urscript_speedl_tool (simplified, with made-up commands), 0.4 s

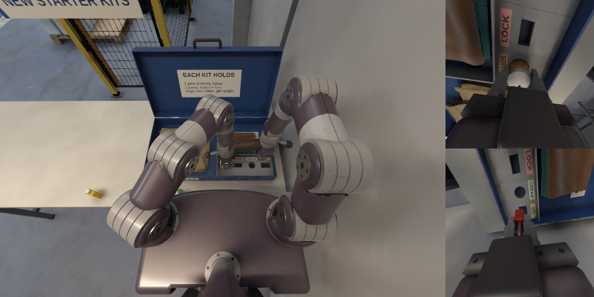R 188 773 372, 0 100 -1, 0 1 100, 19. L 15 878 377, 0 100 1, 0 1 -100, 45. Base. Head 0 62. Camera 1749, 0 88 47, 100 0 0

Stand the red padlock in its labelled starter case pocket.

right: speedl(in_tool([0.000, 0.000, 0.000, 0.00, 0.00, 0.00]), a=5)
right: rq_move(224)
left: speedl(in_tool([0.001, 0.000, 0.017, 0.00, 0.00, 0.00]), a=5)
left: rq_move(145)
set_base([0.000, 0.000, 0.000])
set_head([0.00, 0.00])
